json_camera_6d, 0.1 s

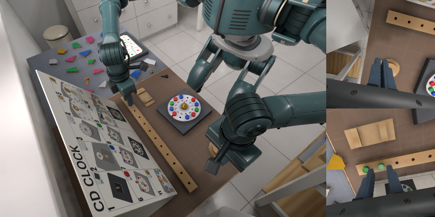R -132 -35 685, 6 58 82, 57 65 -50, 25. L 156 134 477, 6 59 80, -57 -64 51, 3. Base. Camera 1332, -6 -58 -81
{"right": {"position": [-0.132, -0.035, 0.685], "rotation": [0.818, -0.497, 0.290, 0.572, 0.649, -0.501], "gripper": 0.025}, "left": {"position": [0.156, 0.134, 0.477], "rotation": [-0.818, 0.490, -0.301, -0.572, -0.641, 0.512], "gripper": 0.003}, "base": [0.000, 0.000, 0.000]}

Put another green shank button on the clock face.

{"right": {"position": [-0.132, -0.031, 0.690], "rotation": [0.818, -0.497, 0.291, 0.573, 0.649, -0.501], "gripper": 0.025}, "left": {"position": [0.156, 0.134, 0.478], "rotation": [-0.818, 0.491, -0.300, -0.572, -0.641, 0.512], "gripper": 0.007}, "base": [0.000, 0.000, 0.000]}
